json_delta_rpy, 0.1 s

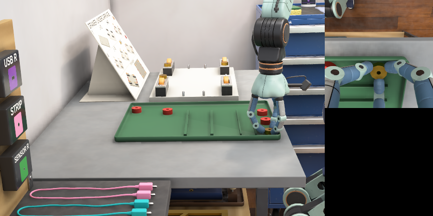R 216 383 779, 1 0 -100, 40 92 0, 22, tips 0 -19 146, 16 9 146, -16 10 145. Base. Camera 217 1754 1238, 19 -94 -28, -98 -19 -4

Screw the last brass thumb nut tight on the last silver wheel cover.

{"arm": {"position": {"x": 2.7, "y": -8.8, "z": 4.8}, "rotation": {"roll": 0.0, "pitch": 0.0, "yaw": 2.0}, "grip": 0.05}}
